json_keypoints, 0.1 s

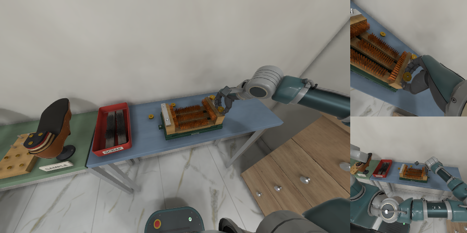R 493 -267 918, -1 0 -100, 99 13 -1, 33, tips 15 23 125, 24 70 126, 6 70 125, -10 41 64, -22 40 57. Base. Camera 130 -14 1299, 66 -7 -75, -11 -99 0
{"arm": {"points": [494.7, -267.0, 1037.7, 467.2, -270.5, 918.1, 519.3, -263.8, 917.4], "thumb": [14.9, 22.6, 124.7], "index": [24.0, 70.0, 125.6], "middle": [6.0, 70.1, 124.8], "ring": [-9.8, 40.9, 63.7], "little": [-21.6, 39.5, 56.8]}, "base": [0.0, 0.0, 0.000]}

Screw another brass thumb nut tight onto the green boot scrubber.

{"arm": {"points": [494.7, -268.6, 1037.2, 471.5, -280.9, 917.3, 516.8, -255.4, 917.2], "thumb": [14.7, 22.7, 124.8], "index": [24.0, 69.9, 125.6], "middle": [5.9, 69.6, 124.8], "ring": [-9.8, 40.9, 65.8], "little": [-21.7, 39.5, 58.2]}}
